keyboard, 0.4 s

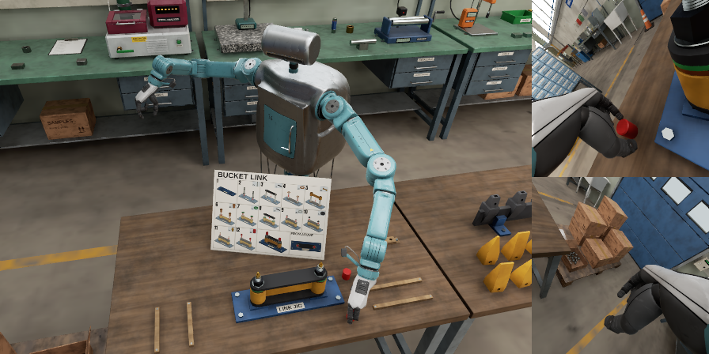R -500 845 1500, 0 100 0, -83 0 -55, 26, tips 15 19 124, 15 75 125, 6 44 74. L 289 1090 696, 0 100 0, 35 0 94, 28, tips 15 -17 124, 15 -76 125, 7 -43 74. Base. Camera 1118, 1 62 79, 100 -2 0

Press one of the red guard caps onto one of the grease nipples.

L> f1 x8 thumb 0 -5 0 index 0 5 0
